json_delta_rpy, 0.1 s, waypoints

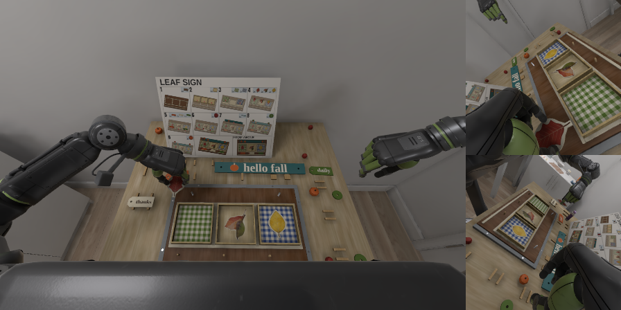R 310 -365 996, 0 0 -100, 1 100 0, 14, tips 15 26 124, 15 67 125, 6 43 74, -10 40 66, -21 39 59. L 322 169 922, -6 2 -100, 0 100 2, 26, tips 15 -16 124, 15 -69 125, 6 -45 64, -10 -42 57, -22 -41 52. Base. Head 0 56. Camera 92 -1 1407, 56 0 -83, 0 -100 0

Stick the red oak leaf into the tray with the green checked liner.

{"right": {"position": {"x": -0.1, "y": 0.1, "z": 0.3}, "grip": 0.16, "thumb": {"thumb_x": -0.3, "thumb_y": -1.1, "thumb_z": -0.2}, "index": {"index_x": -0.2, "index_y": 0.4, "index_z": 0.0}, "middle": {"middle_x": 0.4, "middle_y": 0.0, "middle_z": -0.1}, "ring": {"ring_x": 0.0, "ring_y": -0.1, "ring_z": -0.6}, "little": {"little_x": 0.1, "little_y": 0.4, "little_z": -0.7}}, "left": {"position": {"x": -68.0, "y": -36.3, "z": -4.0}, "rotation": {"roll": -0.5, "pitch": -0.7, "yaw": 0.0}, "grip": 0.12, "thumb": {"thumb_x": 0.5, "thumb_y": -7.9, "thumb_z": -1.0}, "index": {"index_x": 0.8, "index_y": 7.6, "index_z": -1.6}, "middle": {"middle_x": 0.0, "middle_y": 0.4, "middle_z": 0.0}, "ring": {"ring_x": 0.8, "ring_y": 0.5, "ring_z": 0.2}, "little": {"little_x": 0.7, "little_y": 0.8, "little_z": 0.7}}, "base": {"forward": -0.1, "left": 0.0, "turn_left": 0.0}, "head": {"pan": 0.9, "tilt": 0.3}}
